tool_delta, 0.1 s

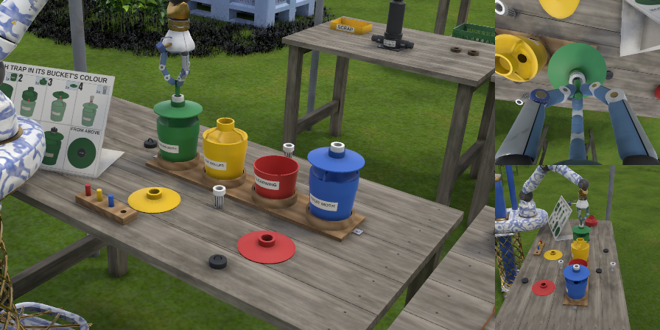R -175 604 1757, -2 100 -3, -55 1 83, 8, tips 0 -11 146, 11 7 146, -11 6 146. Base. Camera 875, 2 44 90, 100 -4 0

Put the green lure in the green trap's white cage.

R500500511500500500492t500511494i485492491m515492491
